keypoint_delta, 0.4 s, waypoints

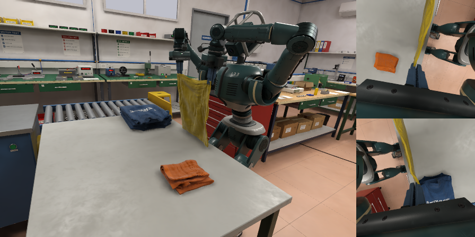R 16 121 1126, 7 99 -9, -86 2 -50, 3. L 155 124 895, -4 99 9, 86 -1 50, 3. Base. Camera 1274, 2 33 94, 100 -6 0

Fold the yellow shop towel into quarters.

R450519470500500502508501507 L449519470500500501508501506 B500500500
